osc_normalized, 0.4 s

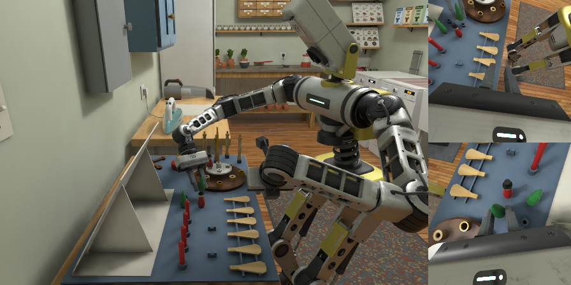R 503 -78 51, -12 66 -75, 98 18 1, 25. L 406 188 162, -24 -66 -71, -94 33 0, 21. Base. Camera 768 796 562, -32 -88 -35, -94 34 0

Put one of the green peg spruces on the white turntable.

[0.054, -0.161, 0.522, 0.000, 0.000, 0.000, 0.99, 0.000, 0.000, 0.000, 0.000, 0.000, 0.000, 0.62, 0.000, 0.000, 0.000]
